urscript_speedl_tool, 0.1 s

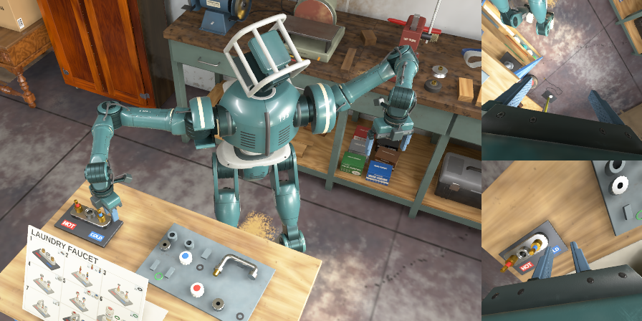R -446 1253 952, -1 100 1, 71 1 -70, 34. L 460 1060 1064, 0 100 0, 98 0 18, 110. Base. Camera 1384, -1 72 69, 100 1 0

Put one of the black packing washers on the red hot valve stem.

speedl(in_tool([0.034, 0.231, 0.005, 0.00, 0.00, 0.00]), a=5) # right
rq_move(177) # right
speedl(in_tool([0.000, 0.000, 0.000, 0.00, 0.00, 0.00]), a=5) # left
rq_move(0) # left
set_base([0.000, 0.000, 0.00])
